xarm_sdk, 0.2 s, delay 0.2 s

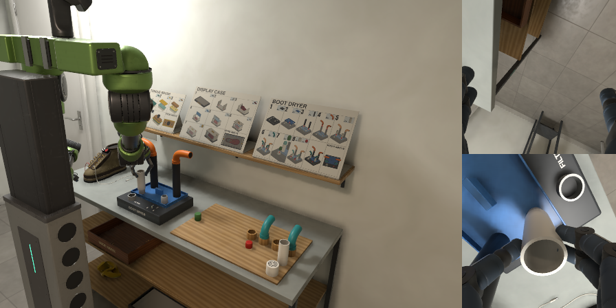R 513 229 971, -7 3 -100, -85 53 7, 32, tips 0 -23 144, 12 25 146, -12 26 146. L 230 478 927, 21 38 -90, -94 -18 -29, 126, tips 0 75 145, 12 -74 147, -12 -74 147. Base. Camera -609 -1021 1700, 80 50 -35, 54 -84 4
right.set_servo_cartesian([513.0, 229.4, 970.7, 175.8, -0.5, -121.9])
right.set_gripper_position(214)
right.move_thumb(0.0, -23.1, 144.0)
right.move_index(11.5, 25.1, 146.2)
right.move_middle(-11.5, 26.2, 146.2)
left.set_servo_cartesian([230.0, 478.3, 926.6, -161.9, 18.6, -73.0])
left.set_gripper_position(850)
left.move_thumb(0.0, 75.2, 145.4)
left.move_index(11.5, -74.1, 146.5)
left.move_middle(-11.5, -74.1, 146.5)
base.move(0.0, 0.0, 0.0)

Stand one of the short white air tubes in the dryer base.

right.set_servo_cartesian([513.1, 229.0, 944.2, 175.8, -0.4, -121.9])
right.set_gripper_position(113)
right.move_thumb(0.0, 13.6, 124.2)
right.move_index(11.5, -7.8, 132.2)
right.move_middle(-11.5, -7.6, 131.3)
left.set_servo_cartesian([230.1, 478.3, 926.6, -161.9, 18.7, -73.0])
base.move(0.0, -0.2, 0.0)
